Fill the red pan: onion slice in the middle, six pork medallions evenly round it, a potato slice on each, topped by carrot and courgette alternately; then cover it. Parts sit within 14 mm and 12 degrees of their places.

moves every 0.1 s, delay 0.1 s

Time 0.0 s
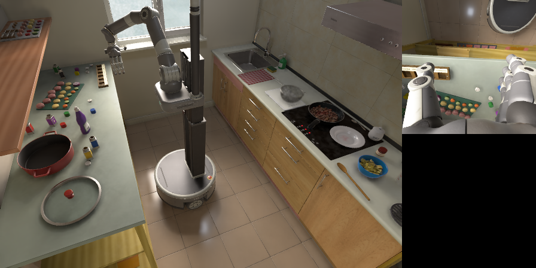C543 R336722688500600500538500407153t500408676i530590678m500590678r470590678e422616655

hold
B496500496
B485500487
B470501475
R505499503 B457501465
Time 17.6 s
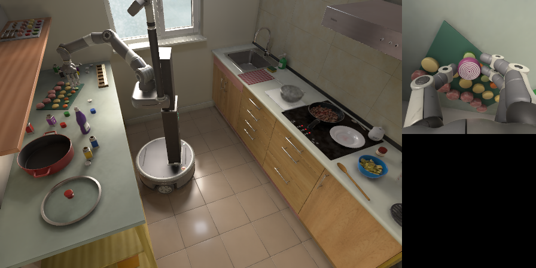C543 R233758683491599492563499422051t500463675i530532677m500537678r470606671e333666694

R511491450496500502500
R511492450496500502500e507487495
R511493449496499503500
R511494450496499503500
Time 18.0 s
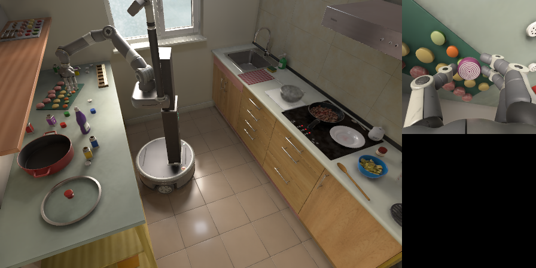C543 R238754657487598486563498423051t500463675i530532677m500537678r470606671e338657691

R511494449496500502500
R510494449497500502500
R510495449497499503500
R511495449496499503500e500493490
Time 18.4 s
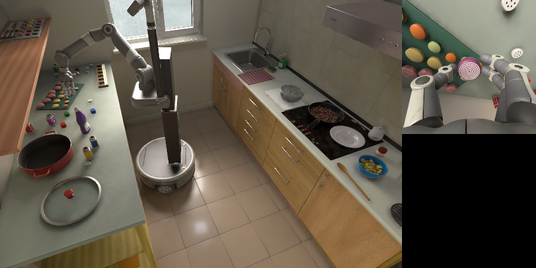C543 R242752637483597483563497423051t500463675i530532677m500537678r470606671e339653686

R511494449496500503500e499494489
R510495450497500503500
R510495449497499503500
R510495449496499503500
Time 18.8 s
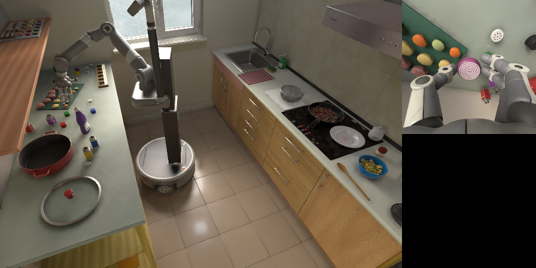C543 R246750615479595478564496423051t500463675i530532677m500537678r470606671e339649680

R510495449496499502500
R510495449497500503500
R510495449497500503500
R510494449496499503500
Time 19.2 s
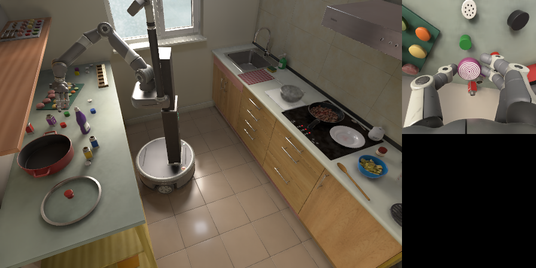C543 R250748592475593474564496424051t500463675i530532677m500537678r470606671e337646671

R509494450496499503500e494499479
R509495450497500503500e494499477
R510495449497500503500
R510494449497499503500
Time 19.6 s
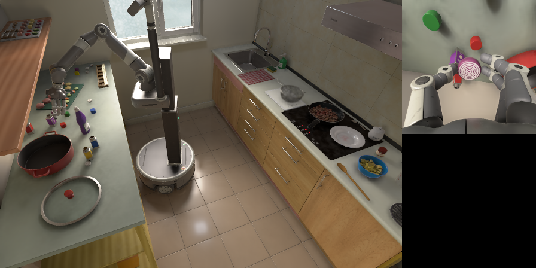C543 R254746569471591469565495424051t500463675i530532677m500537678r470606671e335645661

R510494449496499503500
R509496449496500503500
R510496449497500503500
R511496449497499502500
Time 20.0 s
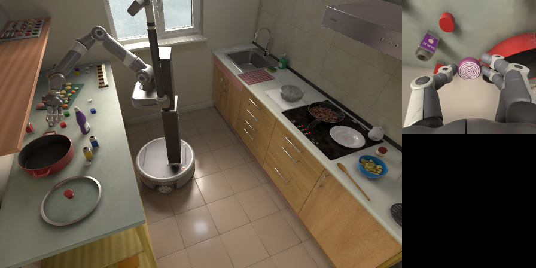C543 R258744546468588465565494425051t500463675i530532677m500537678r470606671e333645647

R511497449496499502500
R510499450496499502500
R511500449496499502500e495510470
R512501450496499501500
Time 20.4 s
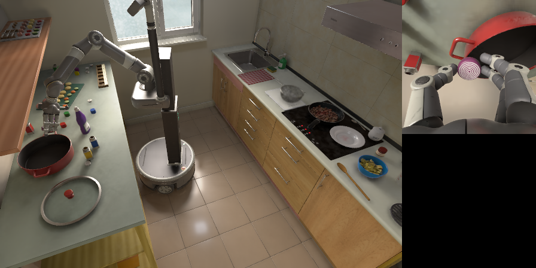C543 R264743520466585459567491426051t500463675i530532677m500537678r470606671e330648630

R513503451495499500500
R513507452495499499500
R513509455495499498500
R511509465496499498500
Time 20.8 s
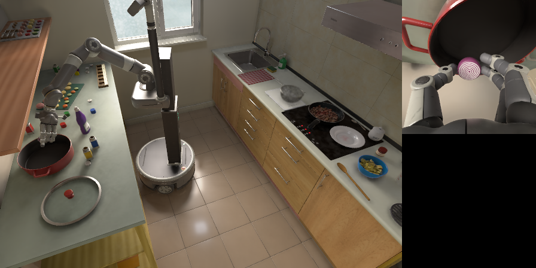C543 R269745501468583454568486428051t500463675i530532677m500537678r470606671e329653620

R508507476497499499500
R504505488498499499500
R501505496
R499504500
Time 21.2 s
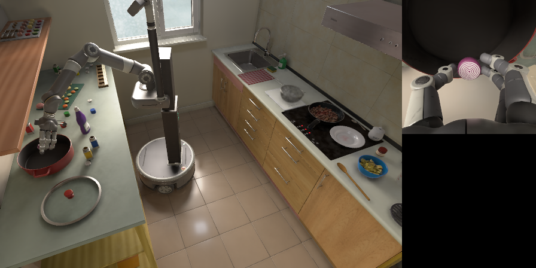C543 R272748491470582451568482429051t500463675i530532677m500537678r470606671e327659612

hold
hold
hold
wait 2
R501500496503500499500
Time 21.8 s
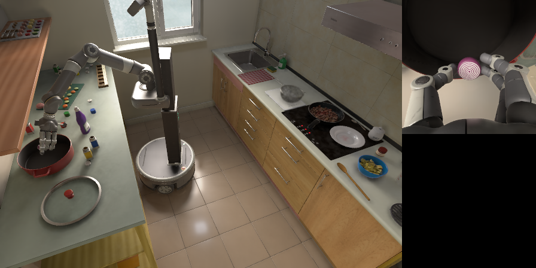C543 R272749491470582451568482429051t500463675i530532677m500537678r470606671e327659612

R501502492507500496500
R502508489511500493500
R502512489513500491500
R501515492515500491500
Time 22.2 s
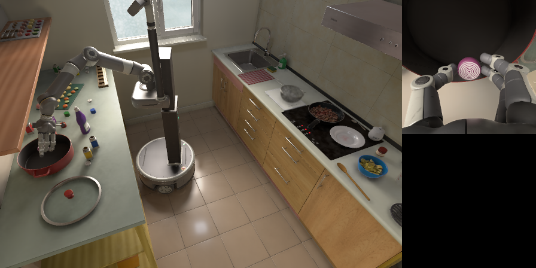C543 R272751488477589461567486427051t500463675i530532677m500537678r470606671e326668601

R500517497515500491500
R500515498513501493500
R499513499510501495500
R500511499509500495500
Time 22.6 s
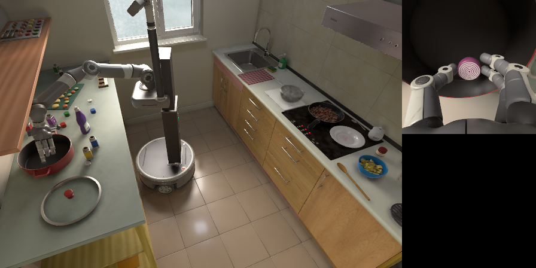C543 R272758487488597479566492425051t500463675i530532677m500537678r470606671e329680587

R500516500507500496500
R501523500
R500522501
R499515501
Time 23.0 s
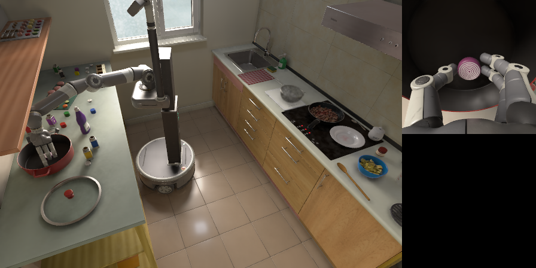C543 R273765487494599488565495424051t500463675i530532677m500537678r470606671e333693577

R499509500
hold
hold
hold
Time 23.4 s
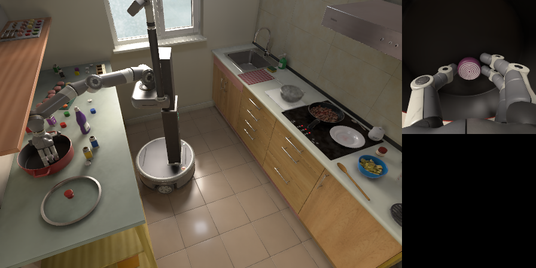C543 R273770487493599488565495424051t500463675i530532677m500537678r470606671e332695577

hold
R499499502
R498499505
R498499506
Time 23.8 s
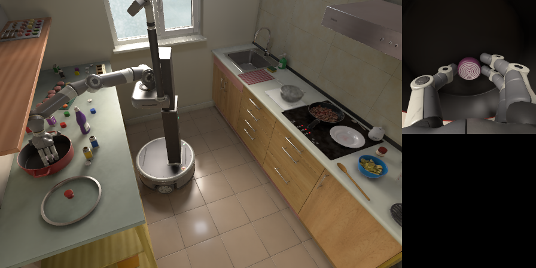C543 R272770487493599488565495424051t500463675i530532677m500537678r470606671e332694577

R498500505
R499500503
hold
hold
